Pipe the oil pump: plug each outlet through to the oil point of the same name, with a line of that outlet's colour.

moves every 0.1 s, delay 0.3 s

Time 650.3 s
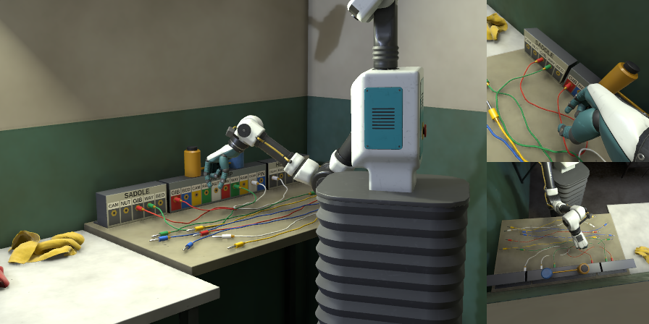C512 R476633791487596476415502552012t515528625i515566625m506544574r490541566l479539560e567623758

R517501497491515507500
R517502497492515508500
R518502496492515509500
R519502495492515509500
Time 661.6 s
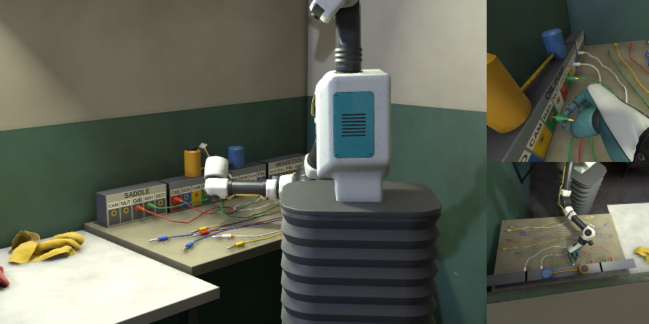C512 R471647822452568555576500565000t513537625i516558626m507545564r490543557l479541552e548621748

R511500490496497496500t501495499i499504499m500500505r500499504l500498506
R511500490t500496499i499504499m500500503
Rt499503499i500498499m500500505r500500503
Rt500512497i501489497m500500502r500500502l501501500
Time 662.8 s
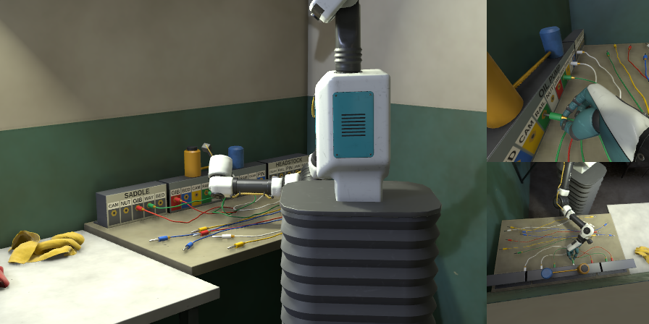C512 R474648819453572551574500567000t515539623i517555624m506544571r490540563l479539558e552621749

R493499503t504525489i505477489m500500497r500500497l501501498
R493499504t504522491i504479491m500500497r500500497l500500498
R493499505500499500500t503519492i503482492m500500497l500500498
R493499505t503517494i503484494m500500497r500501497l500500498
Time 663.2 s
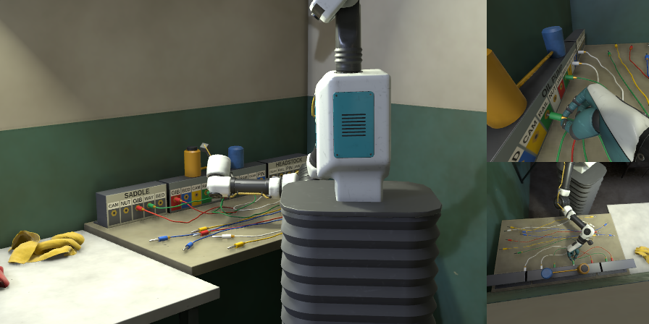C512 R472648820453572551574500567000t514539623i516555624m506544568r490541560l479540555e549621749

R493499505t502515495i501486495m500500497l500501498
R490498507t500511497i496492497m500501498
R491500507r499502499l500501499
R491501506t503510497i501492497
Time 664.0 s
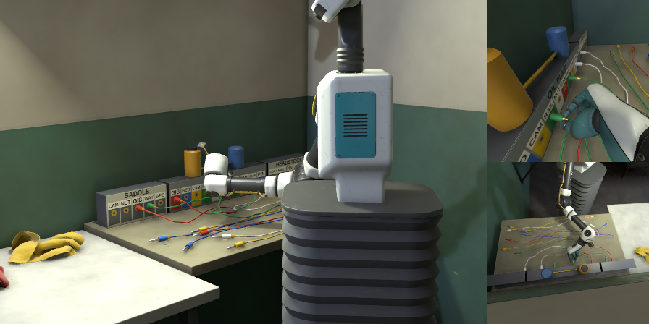C512 R471647822454573551574500567000t512537624i516555624m506545564r490543557l478542552e546620749

R497500502
R501500499
R502500498r500500501l501499500
R502500498
Rt502504499i500499499m500500502r500500502l501499501
R500499499t502496500i499506500m500499505r500499504l500499502
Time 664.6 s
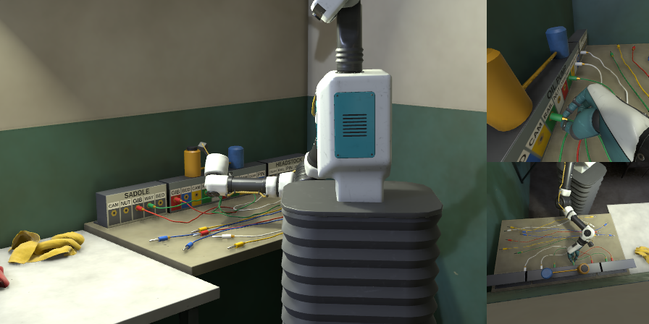C512 R471647822453572551574500568000t513537624i516555625m506545565r490542557l478542553e548620749

Rt501492500i498511501m500499508r500500504l500499506
Rt501491500i498511501r500498506l500499505
Rm500499504
Rt500497500m500500502
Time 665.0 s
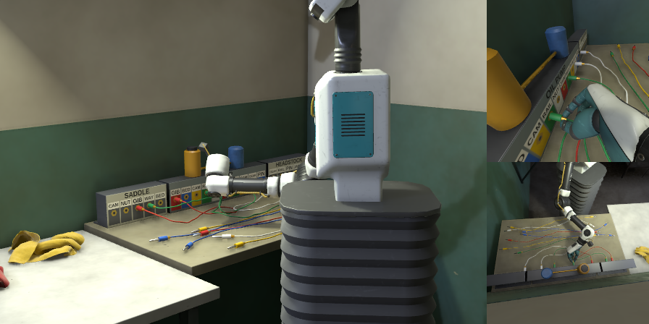C512 R472648822453572551574500568000t514535624i516557625m506544569r490542560l478540554e549621749

Rl501500501
Rr500500501
Ri500499500
hold
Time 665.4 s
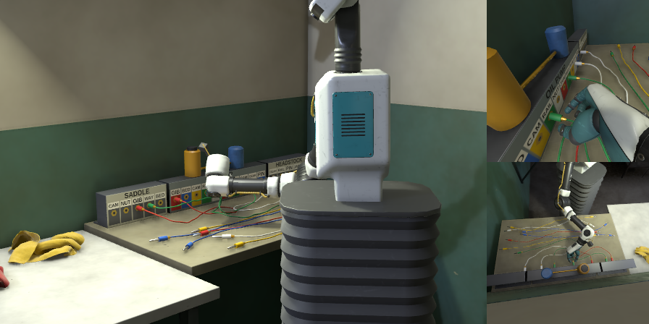C512 R472648822453572551574500568012t515527624i515566626m507544575r490540566l479539559e549621749

hold
R504493496499497498500
R507488493497494496500
R508485492494490494500
R507486492493487492500
R506487493493485491500
R505489493493485490500
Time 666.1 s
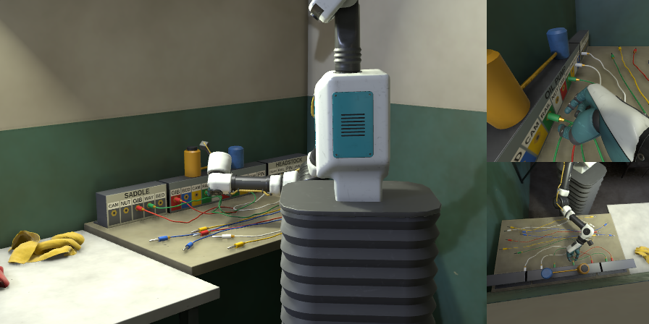C512 R473645820453576546569500572012t515527624i515565626m507544575r490540566l479539559e554618753

R503490494493485490500
R502492495494485490500
R502492495495485489500
R502493495495485489500
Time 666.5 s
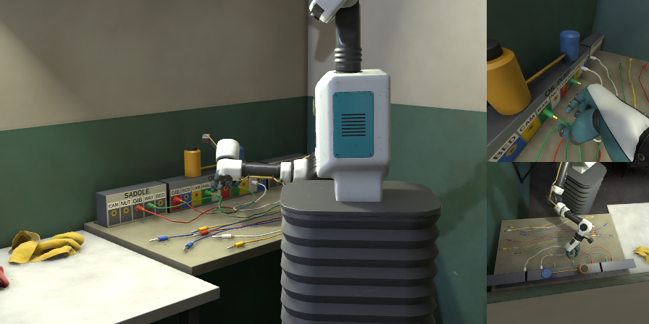C512 R476641816456586527552500585012t515527624i515565626m507544575r490540566l479539559e562610763

R501493496496485489500
R500494496496485488500
R499495495497486488500
R499494495498486488500
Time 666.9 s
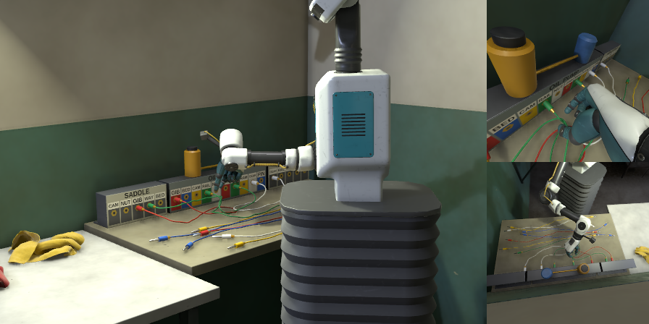C512 R477639814466593511532500595012t515527624i515565626m507544575r490540566l479539559e565601770

R499495495499485488500
R499495495499485489500
R500497495500485488500
R499496495501485488500
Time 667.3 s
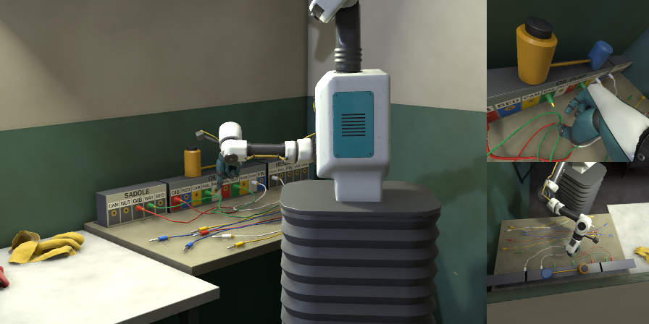C512 R477638812482598502511500599012t515527624i515565626m507544575r490540566l479539559e563599771

R498497494501486488500
R499497494502486489500
R499497493503485489500
R499497493504485488500
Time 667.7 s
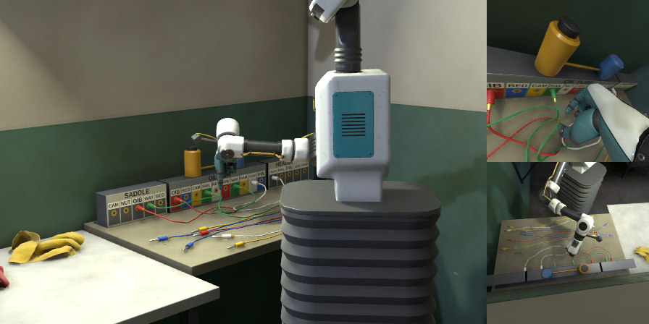C512 R478637810500600500489500599012t515527624i515565626m507544575r490540566l479539559e559602770

R499498493504485488500
R499498494504485489500
R499498494505485489500
R500498493506486490500
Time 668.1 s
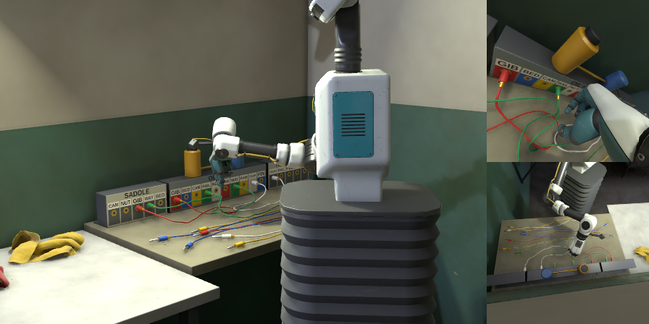C512 R478636808516599506468500595012t515527624i515565626m507544575r490540566l479539559e555607766

R500499492506485490500
R500499492507485490500
R500499492508485491500
R501499491508485491500
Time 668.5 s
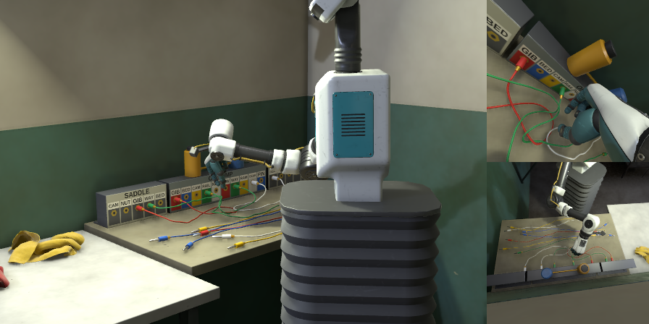C512 R478636806529594518448500585012t515527624i515565626m507544575r490540566l479539559e553611761

R501498491508486491500
R501499491509486492500
R502499490509485493500
R503499490509486493500
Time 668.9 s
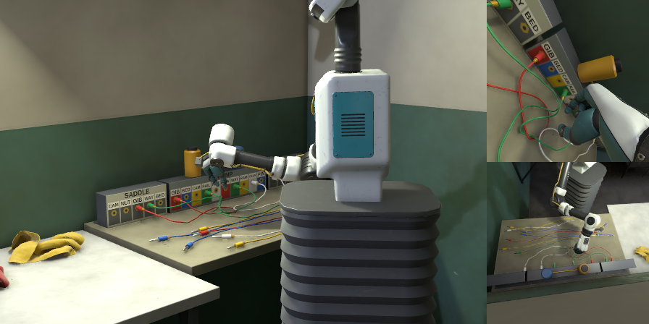C512 R478636804536586535430500571012t515527624i515565626m507544575r490540566l479539559e554616756

R503498491508488495500
R502499493506491496500
R502499496503495498500
hold
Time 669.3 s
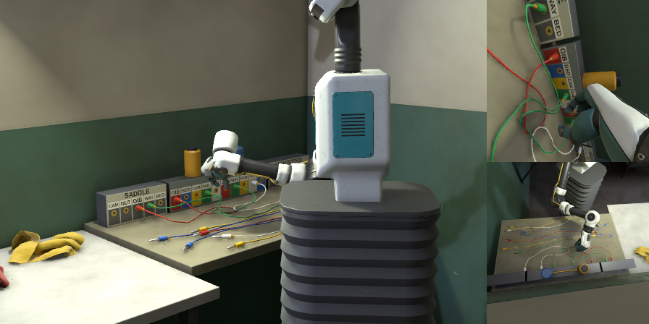C512 R479635801536576554417500555012t515527624i515565626m507544575r490540566l479539559e559619753

hold
hold
hold
hold
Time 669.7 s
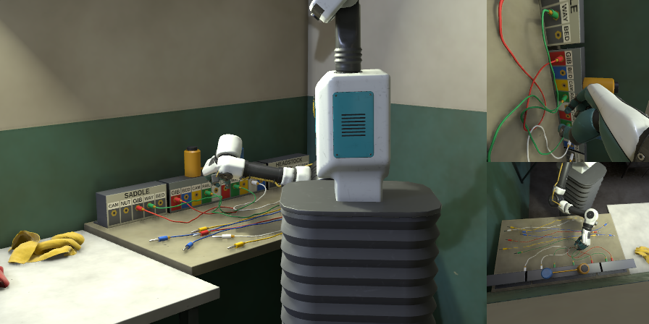C512 R480635800534573559413500550012t515527624i515565626m507544575r490540566l479539559e561619752

B498498499
B495494497
B492489494
B488484492
R502499500 B485480490
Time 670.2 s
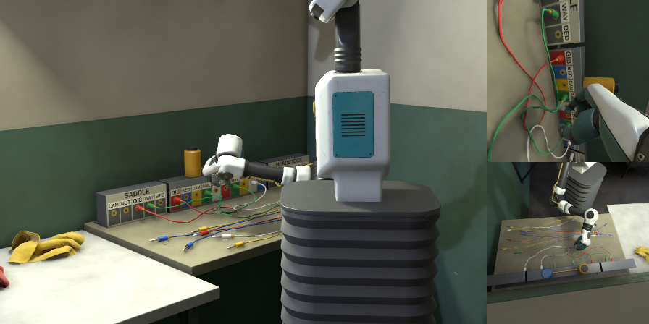C512 R480635800534573559413500550012t515527624i515565626m507544575r490540566l479539559e561619753

B482476488
B479473487
B477471485
B476469484
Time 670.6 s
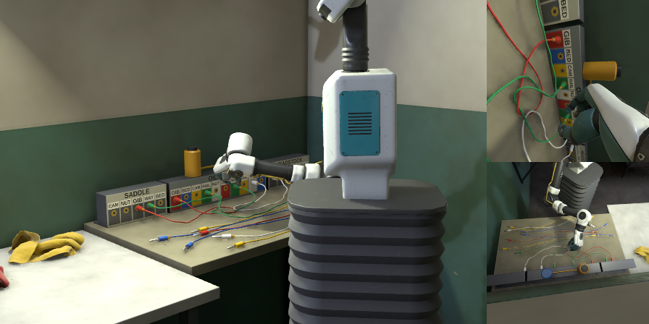C512 R491636810536573558415500552012t515527624i515565626m507544575r490540566l479539559e569619759

B474467483
R500498499 B473466483
B473466482
B473466482
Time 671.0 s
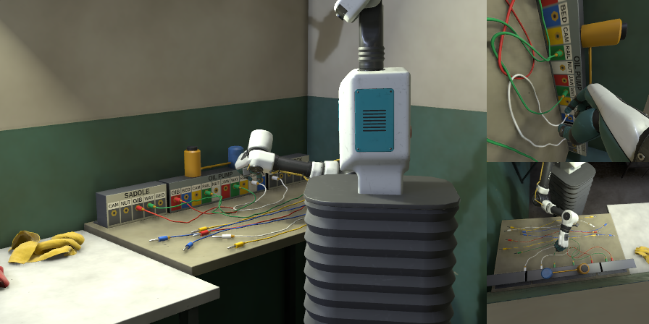C512 R512635827539573556418500557012t515527624i515565626m507544575r490540566l479539559e589619773

B474466483
B475467483
B477470484
B478472486
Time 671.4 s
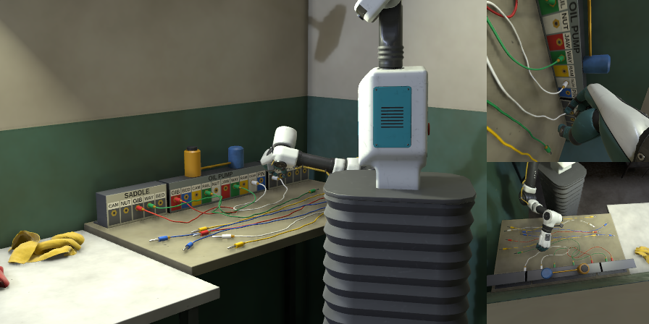C512 R535635843542573554421500561012t515527624i515565626m507544575r490540566l479539559e609620785

B481475488
B484479489
B487483491
B489487493
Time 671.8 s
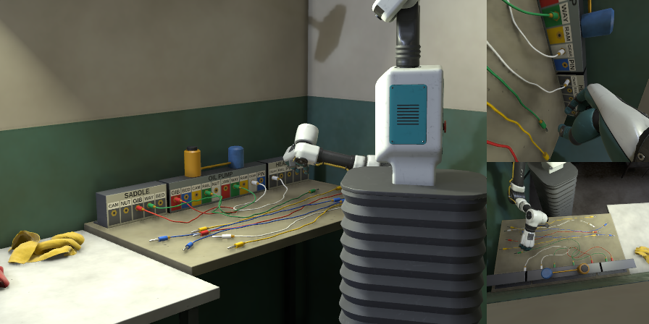C512 R555635855544574552424500565012t515527624i515565626m507544575r490540566l479539559e625620794

B493491495
B497495498
hold
hold
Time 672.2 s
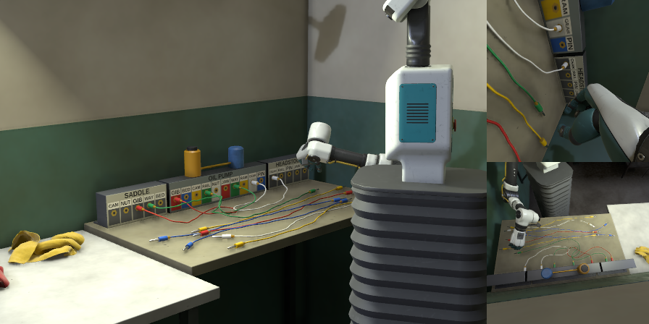C512 R564635861545574551425500566012t515527624i515565626m507544575r490540566l479539559e633620797

hold
hold
hold
R497506504
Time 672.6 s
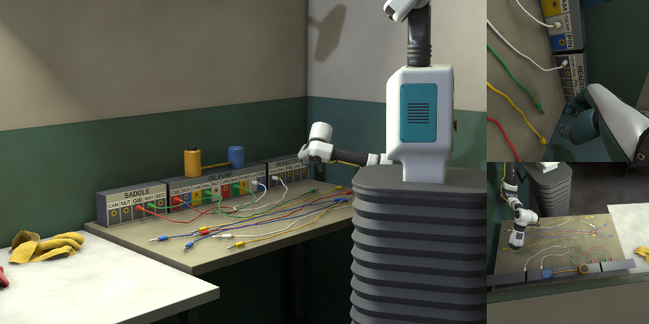C512 R564635861545573551425500566012t515527624i515565626m507544575r490540566l479539559e634620798

R493516508
R491531509
R491540508
R495538504
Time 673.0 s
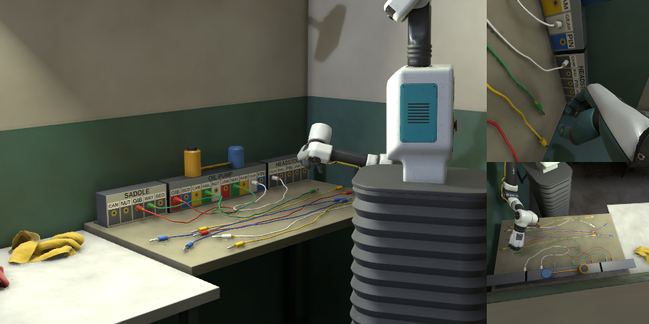C512 R564638863545573551425500566012t515527624i515565626m507544575r490540566l479539559e633620798

R498528501
R500519500
R500511499t500505500i501494500
R500505499
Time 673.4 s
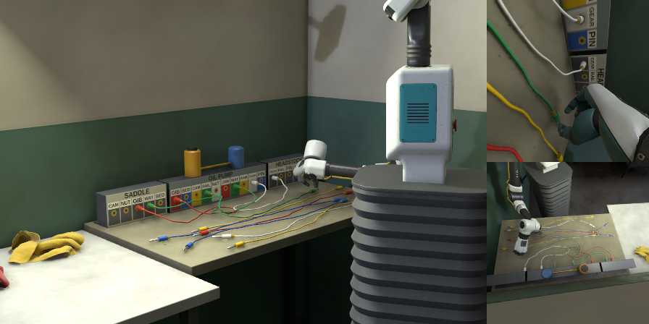C512 R561655866546573550425500567012t515527624i515565626m507544575r490540566l479539559e628625791

R500503499i501494500
Rt501505500i501492499
R501502498i501492499
Rt500505500i501491499
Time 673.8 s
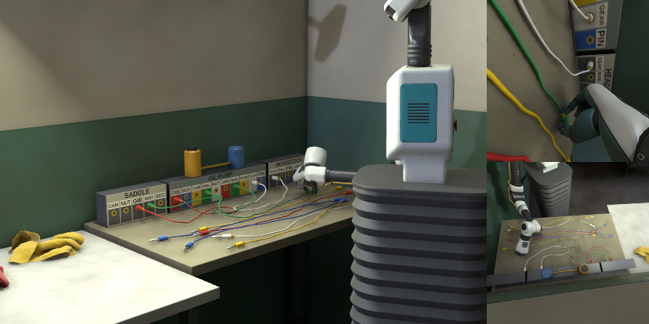C512 R561657866545573552425499566007t514531624i515563626m507544575r490540566l479539559e628625790

R501501498t500505500i501491499
Rt500504499i501492498m500500499
Rt501508497i502488496m500500497r500500498l500500498
Rt502511495i503485494r500500497
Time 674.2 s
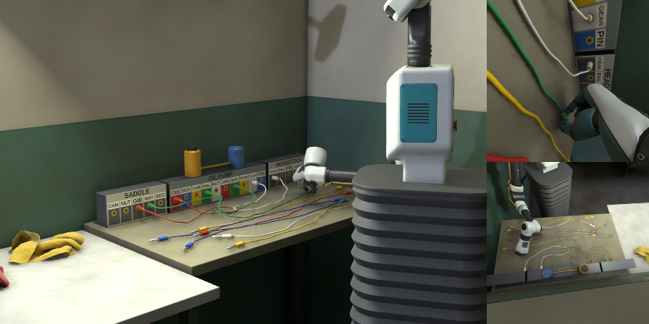C512 R560657866545573552425499566002t514534625i515560627m507544575r490540566l479539559e628626790

Rm500500497l501500497
Rt502513496i503484495m500500497r500500497
Rm500500497r500500497l501500497
R501500498t501512497i502485495m500500497
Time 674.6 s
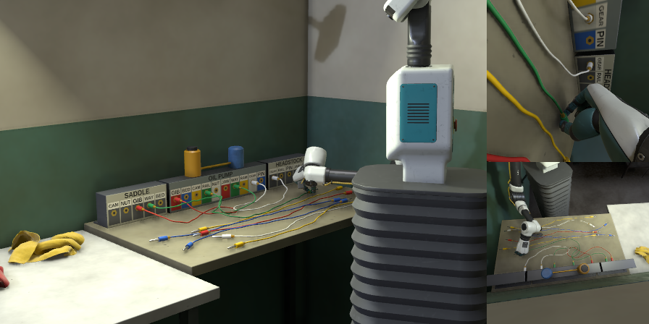C512 R560657866545573552425499566001t515535624i516559626m507544572r490540564l479539557e628626790

R501496499499499499500m500500497r500500497l500500498
R501490499499498499500m500500497r500500497l500500498
R500482499500494499500t501511497i502488496m500500497l500500498
R500479499499490499500t500508498i501492498m500500497r500501498l500501498
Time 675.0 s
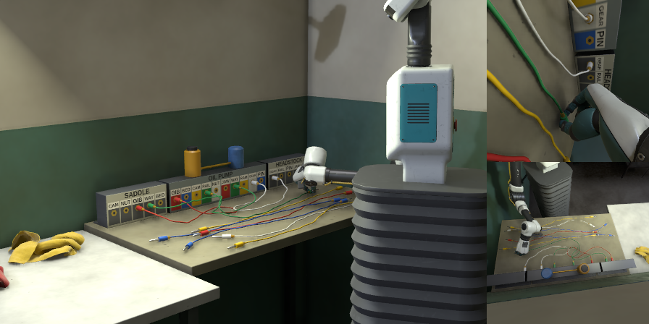C512 R560657866545573551425500566001t515535624i516559626m507544569r490540561l479539555e628626790

R499478500499486499500t500507498i501493498l500501499
R498480502499483498500m499500500r499502500l500501500
R497483502499481497500m500500501
R496487502498481498500t501508498m500500502l500500501
